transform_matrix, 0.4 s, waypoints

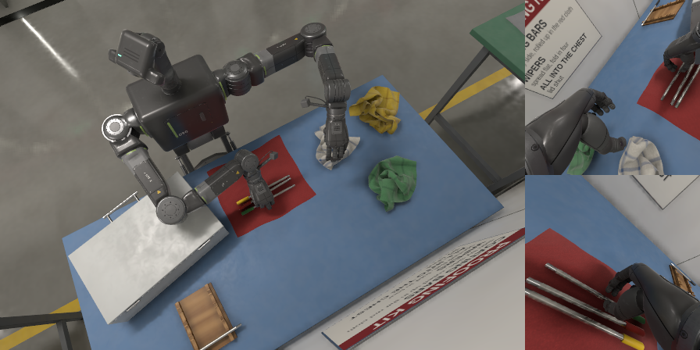R 396 132 874, 0 0 -100, 100 0 0, 14, tips 15 32 124, 23 61 125, 6 61 126, -10 40 66, -22 39 59. L 383 402 1042, 0 -1 -100, -91 42 0, 60, tips 15 -9 124, 21 -84 126, 4 -85 125, -12 -85 122, -27 -83 111. Base. Camera 741 12 2019, -36 13 -92, 47 88 -6
right matrix: 0.003 1.000 0.004 0.396 1.000 -0.003 -0.002 0.132 -0.002 0.004 -1.000 0.874; gripper: 0.014; thumb: 0.015 0.032 0.124; index: 0.023 0.061 0.125; middle: 0.006 0.061 0.126; ring: -0.010 0.040 0.066; little: -0.022 0.039 0.059
left matrix: -0.418 -0.908 0.001 0.383 -0.908 0.418 -0.008 0.402 0.006 -0.004 -1.000 1.042; gripper: 0.060; thumb: 0.015 -0.009 0.124; index: 0.021 -0.084 0.126; middle: 0.004 -0.085 0.125; ring: -0.012 -0.085 0.122; little: -0.027 -0.083 0.111
base: 0.000 0.000 0.000

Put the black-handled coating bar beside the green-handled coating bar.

right matrix: 0.022 1.000 0.005 0.421 1.000 -0.022 -0.001 0.128 -0.001 0.005 -1.000 0.908; gripper: 0.025; thumb: 0.015 0.026 0.124; index: 0.023 0.068 0.125; middle: 0.006 0.067 0.126
left thumb: 0.015 -0.010 0.124; little: -0.027 -0.087 0.110
